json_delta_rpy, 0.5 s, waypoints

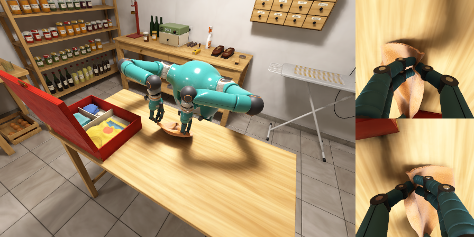R 486 -22 107, -5 1 -100, -99 10 5, 0, tips 0 -10 146, 12 5 147, -12 7 146. L 483 159 108, -6 -1 -100, 99 13 -6, 0, tips 0 9 146, 12 -6 146, -12 -5 147. Base. Camera 1073 424 714, -69 -37 -63, -51 86 5

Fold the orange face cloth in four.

{"right": {"position": {"x": -4.3, "y": 1.9, "z": 59.3}, "rotation": {"roll": -0.1, "pitch": -1.4, "yaw": 2.6}, "thumb": {"thumb_x": 0.0, "thumb_y": 27.7, "thumb_z": -16.3}, "index": {"index_x": 0.0, "index_y": -20.8, "index_z": -11.8}, "middle": {"middle_x": 0.0, "middle_y": -21.4, "middle_z": -11.3}}, "left": {"position": {"x": -2.1, "y": 5.4, "z": 58.9}, "rotation": {"roll": 0.2, "pitch": -1.8, "yaw": -3.4}, "thumb": {"thumb_x": 0.0, "thumb_y": -28.6, "thumb_z": -17.6}, "index": {"index_x": 0.0, "index_y": 20.6, "index_z": -11.1}, "middle": {"middle_x": 0.0, "middle_y": 21.6, "middle_z": -12.2}}, "base": {"forward": 0.0, "left": -0.1, "turn_left": 0.0}}
